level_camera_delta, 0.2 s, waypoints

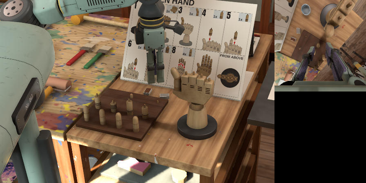R 11 632 1116, 0 100 0, 12 0 -99, 34. Base. Camera 799, -3 53 85, 100 6 0

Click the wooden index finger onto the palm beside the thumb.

R490514502500481500500 B500500500
